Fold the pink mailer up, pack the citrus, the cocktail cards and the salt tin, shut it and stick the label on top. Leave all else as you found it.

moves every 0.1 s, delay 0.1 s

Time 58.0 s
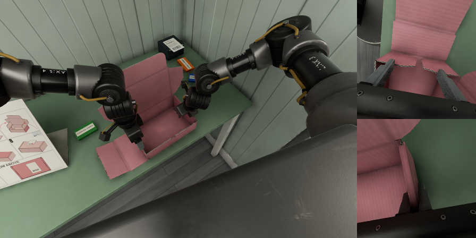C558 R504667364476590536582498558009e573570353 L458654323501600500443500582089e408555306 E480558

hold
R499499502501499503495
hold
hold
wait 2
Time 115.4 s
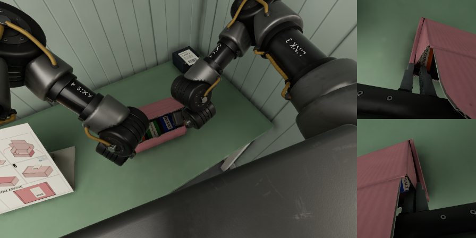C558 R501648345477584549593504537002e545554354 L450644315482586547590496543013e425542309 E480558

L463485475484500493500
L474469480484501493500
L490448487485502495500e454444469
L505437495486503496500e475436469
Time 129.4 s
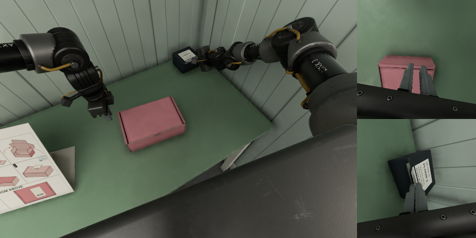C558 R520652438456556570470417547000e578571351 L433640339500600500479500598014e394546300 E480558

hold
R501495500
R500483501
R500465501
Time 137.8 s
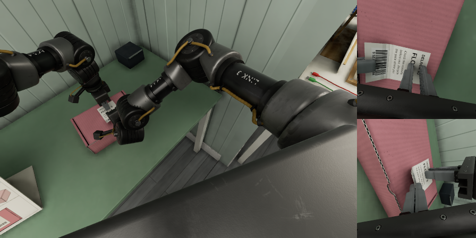C558 R433650346447558562463418544000e513572341 L421653360499600501436498577015e407560305 E480558

hold
R500499499
R501498497
R509492489
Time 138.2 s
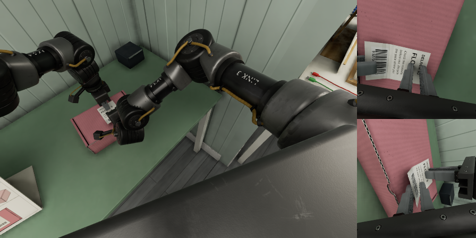C558 R433650345447557563463418544014e513573341 L421653360499600501436498577014e407560305 E480558

R517486480
R519480478 L500500500
R520477485e526545495 L500497499
R530473508e539532504 L503496495e492492498
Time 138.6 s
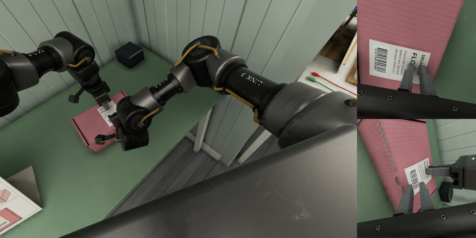C558 R438645338447558562463418544014e518579341 L421653360499600502436498577014e407560305 E480558

R544470531501501500500e550502518 L507497491
R552468543e559472528 L510498488
R554469545e568459529 L511499488
R554469546e578457523 L510499488
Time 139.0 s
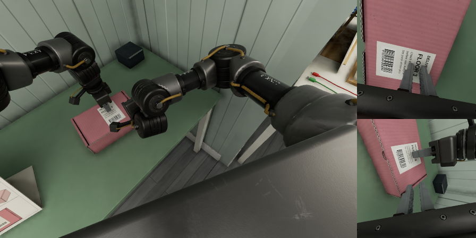C558 R457632349447557563463418544014e545577350 L424652356498600502436498577014e403558303 E480558

R549470542e577465513 L509500489
R532479527 L506502493
R513491510 L503504497
R501499501 L500506499
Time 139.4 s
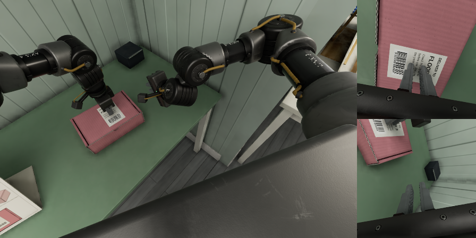C558 R473622363448557563463418544014e564568353 L427652353498600502436497577014e401558303 E480558

L498506500
L499500500
L502495497
L512495486
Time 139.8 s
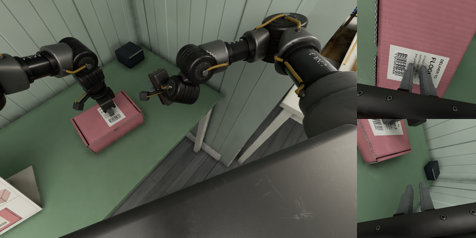C558 R474621363448557563463418544014e566568353 L427653353498600502436498577014e401558303 E480558

L520498476
L517502479
L507504491
L501506499500500500500
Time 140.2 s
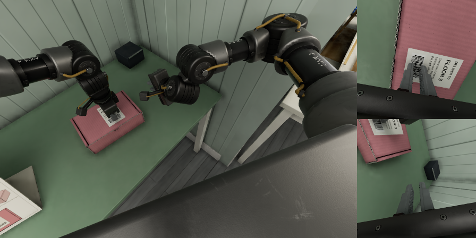C558 R474621363447557563463418544014e566568353 L433652346498600502436497577014e399559302 E480558

hold
L500497500
L500490500
L500490500
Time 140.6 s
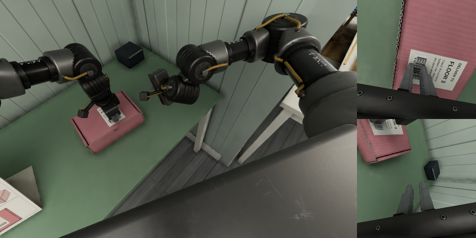C558 R474622363448557563463418544014e566568353 L433653345498600502436497577014e399558302 E480558

hold
L500499500
hold
hold
R500500500500500500540 L496480496500500500540e494479499
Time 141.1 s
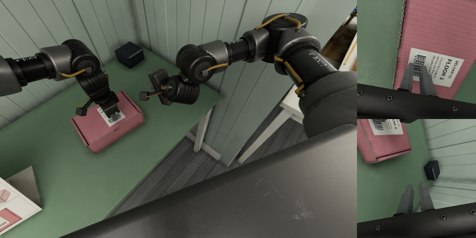C558 R474622363448557563463418544014e566568353 L433651345498600502436498577014e398558302 E480558

R500500500500500500540 L489462491500500500540e484461494
R500499499500500500540 L475460479500500500540e470461484
R500499499500500500540 L463470467500500500540e458467474
R499499499500500500540 L454476461500500500540e452471466
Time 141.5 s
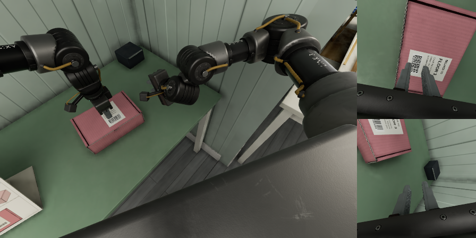C558 R473622363448557563463418544031e566568353 L428640341498600502436497577030e392547299 E480558

R499500500500500500540 L452477460500500500540e453475462
R500500500500500500532 L453477460499500500534
L454476460
L453477460
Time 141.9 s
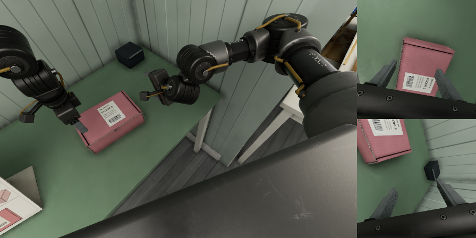C558 R474622363447557563463418544092e566568353 L407629324498600503436497577093e368535279 E480558

L456479463
L471486476
L489495490
hold
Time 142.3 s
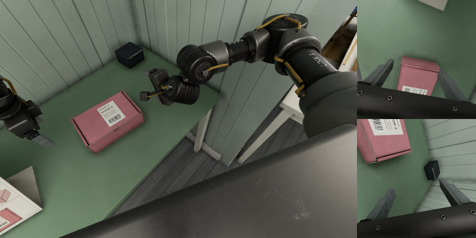C558 R474622363448557563463418544092e567568354 L393622312498600503436497577093e359532266 E480558

L501500502
hold
hold
hold
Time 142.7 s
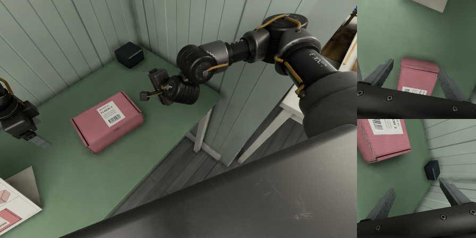C558 R473622363447557563463418544092e566568353 L392622311498600502436497577093e359532265 E480558

R499500499 L499500499
hold
hold
hold
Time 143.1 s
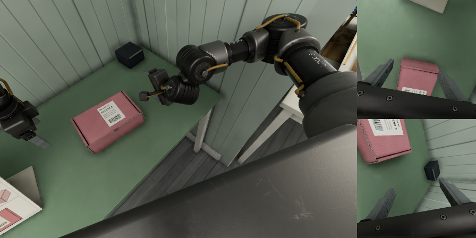C558 R473622363447557563463418544092e566568353 L392622311498600502436497577093e359532265 E480558

hold
hold
hold
hold
